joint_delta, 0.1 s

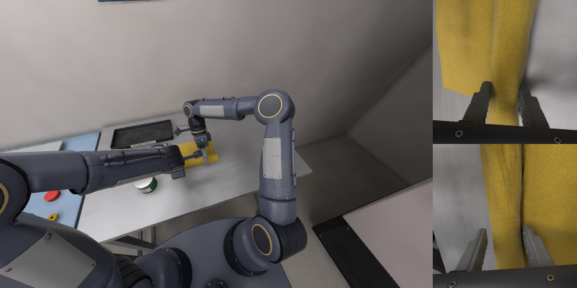R joints -1 49 28 80 -23 92 -52, 424 -79 27, -49 -1 -87, 87 1 -49, 44. L joints -40 26 -3 122 -59 36 -7, 415 37 27, 46 0 -89, -89 -1 -46, 34. Torso joints 429. Base. Camera 46 -23 578, 61 -19 -77, -29 -96 0

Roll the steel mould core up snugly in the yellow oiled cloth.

R504461517550467440522508 L561513545447618550363490 B500500500
